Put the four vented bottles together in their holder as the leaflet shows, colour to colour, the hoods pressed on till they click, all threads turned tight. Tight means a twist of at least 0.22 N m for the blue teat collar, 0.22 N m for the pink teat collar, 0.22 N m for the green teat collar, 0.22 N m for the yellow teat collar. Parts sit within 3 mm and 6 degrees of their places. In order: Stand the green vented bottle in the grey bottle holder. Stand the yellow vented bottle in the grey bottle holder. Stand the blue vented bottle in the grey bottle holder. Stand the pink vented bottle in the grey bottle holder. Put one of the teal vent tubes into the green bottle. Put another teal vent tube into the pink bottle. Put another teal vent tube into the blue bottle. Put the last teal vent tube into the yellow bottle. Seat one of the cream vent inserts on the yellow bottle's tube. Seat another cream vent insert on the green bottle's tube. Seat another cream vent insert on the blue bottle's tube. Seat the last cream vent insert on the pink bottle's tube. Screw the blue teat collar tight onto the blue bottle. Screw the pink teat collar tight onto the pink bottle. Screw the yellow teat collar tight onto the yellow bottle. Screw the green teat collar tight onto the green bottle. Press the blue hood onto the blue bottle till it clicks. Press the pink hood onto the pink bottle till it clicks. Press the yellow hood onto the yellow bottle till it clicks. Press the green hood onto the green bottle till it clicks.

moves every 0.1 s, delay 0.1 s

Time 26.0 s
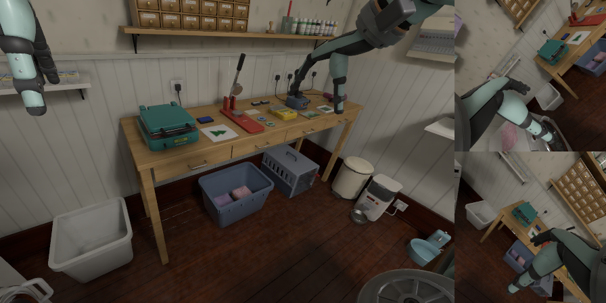C534 R539528335500600500447500585080t513490603i518589604m503590605e605509271 L451518299500600500553500415081t513510603i518411604m503410605e416486222 E468528

B509500500
B506500500
hold
hold
hold
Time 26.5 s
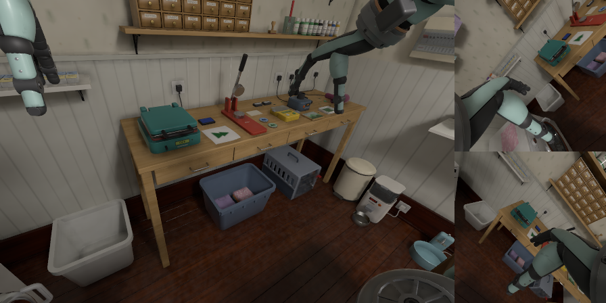C534 R539527335500600500447500585080t513490603i518589604m503590605e605509271 L451518299500600500553500415081t513510603i518411604m503410605e416486222 E468528

hold
B503500496
B507500490
B512500483
B517499477
